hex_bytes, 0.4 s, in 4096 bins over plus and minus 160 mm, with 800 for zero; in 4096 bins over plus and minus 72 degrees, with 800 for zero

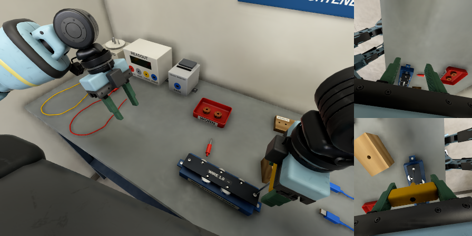R 193 325 113, 1 100 1, -50 1 -87, 75. L -143 327 314, 28 94 -18, 51 1 86, 54. Base. Camera 484, 0 76 65, 100 0 0

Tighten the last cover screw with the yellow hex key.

7F27FB8628007FE7DF6B1800800800800800800831800800800
